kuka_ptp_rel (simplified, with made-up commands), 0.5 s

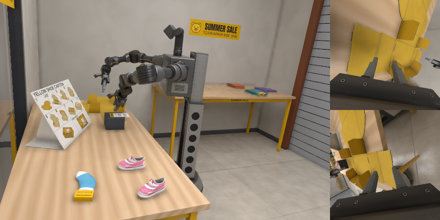R joints 96 48 -116 67 -50 48 -68, 604 -354 80, 2 65 -76, 18 -75 -64, 40. L joints 95 55 -112 127 -33 -12 -11, 479 182 78, 30 -57 -77, 18 -76 63, 40. Torso joints 651. Base. Camera 420 1877 550, -16 -95 -27, -99 14 9

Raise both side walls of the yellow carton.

R: PTP_REL {A1 -0.08, A2 -0.29, A3 -0.42, A4 -0.86, A5 0.04, A6 0.99, A7 -0.53}
L: PTP_REL {A1 -0.41, A2 0.80, A3 -0.02, A4 0.03, A5 0.71, A6 0.31, A7 -1.13}
